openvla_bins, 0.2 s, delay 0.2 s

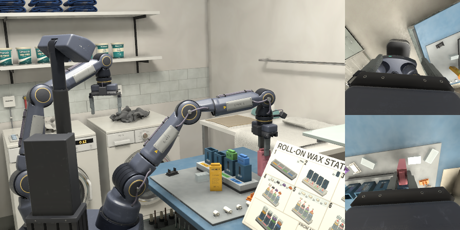R 371 150 1558, 4 98 20, 40 17 -90, 23. L -296 -18 1721, 4 98 20, 100 -3 -7, 110. Base. Camera 622, -4 -98 -20

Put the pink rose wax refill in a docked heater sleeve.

120 110 129 129 157 134 43 128 128 128 128 128 128 255 128 128 128
